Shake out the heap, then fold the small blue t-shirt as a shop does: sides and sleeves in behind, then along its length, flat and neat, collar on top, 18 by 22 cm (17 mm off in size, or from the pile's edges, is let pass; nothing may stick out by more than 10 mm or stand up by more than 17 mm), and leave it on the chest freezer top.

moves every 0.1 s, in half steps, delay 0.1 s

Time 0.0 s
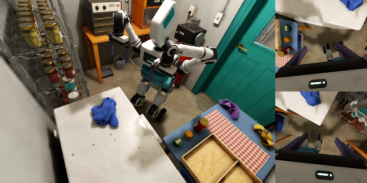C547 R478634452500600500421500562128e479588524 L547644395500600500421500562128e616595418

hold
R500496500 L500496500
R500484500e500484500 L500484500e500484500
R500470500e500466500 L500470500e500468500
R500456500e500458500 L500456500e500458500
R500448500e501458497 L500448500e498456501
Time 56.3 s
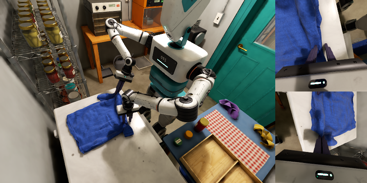C547 R475686410465585461412456481003e460594491 L499698360499600500595501531033e557601322

hold
L505512503501500496493
hold
L507512502501500496492
hold
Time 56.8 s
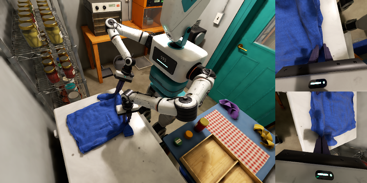C547 R475686410465585461412456481003e460594491 L499698360499600499595501531014e557601322

L507512502501500497493
L507512502501500497493
hold
hold
hold
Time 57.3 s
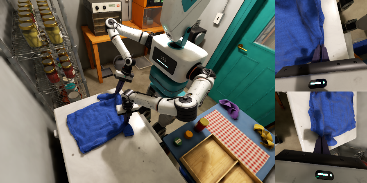C547 R475686410465585461412456481003e460594491 L499698360498600499595502531006e557601322

L508512499501500497490
hold
L506512500
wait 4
R500502500502498499500 L506506500499498498500
L508498499501496502500
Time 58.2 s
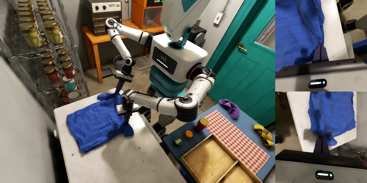C547 R475686410466586461412456481003e460594491 L499698360498600500595502532003e557601322

R502500499 L508486499500494506500
R504500499500498500500 L509474501499494509500
R504502499502498499500 L511466501497492511500
R504504501502498499500 L513470500498492513500
R506502500502496499500 L516478497497492516500
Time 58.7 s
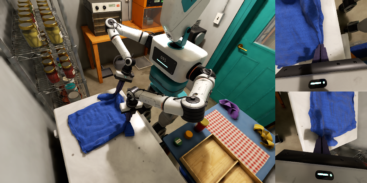C547 R476686410466586462412457479003e460593490 L501692360491600498592510537002e562597320

R509504501502496499500 L520486496495492518500
R509506503504498499500 L524492497493490519500
R509508503504498499500 L526498496493492519500
R508508504504498499500 L526502496493492519500
R508510506503498497500 L528502495493494519500e525502488
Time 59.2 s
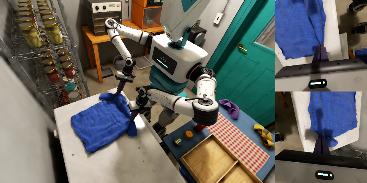C547 R478688410468587463413458475003e460593488 L507690359474596491586528543002e571593315

R510510505503498497500 L530504495493494519500e525504488
R509510503501498497500 L528504495495494516500
R508508504501498497500 L523504495495496512500
R505506503 L516504497497498509500
L508502498497498505500
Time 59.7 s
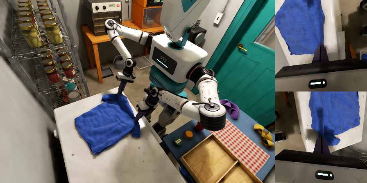C547 R480690412471589465412460473003e460594488 L514691358460590485579542545002e577595312

hold
L500500500
hold
hold
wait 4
L497496497501500497500
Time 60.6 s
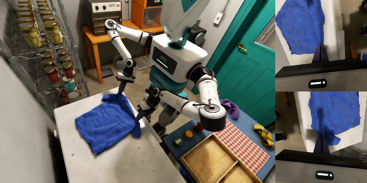C547 R480690412471589465412460473003e460595488 L515691358459590484578544545002e578596312

L492488496503500495500
L486480496505500490500
L484476495508500487500
L481472493508500487500
L481472493508500487500
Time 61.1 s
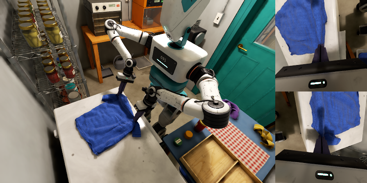C547 R480690412471589465412460473003e460595488 L512686357466593489581535547002e579592312

L481474493508500487500
L481474493508498487500
L481474493508498487500
L484474495508500487500
L486478496507500489500
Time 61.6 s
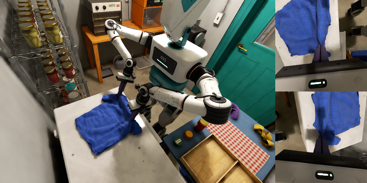C547 R480690412471589465412460473003e460595488 L507679355478598496584520550002e578588314

L491484497506500492500e490492507
L495492497
L497498499
hold
L500500500
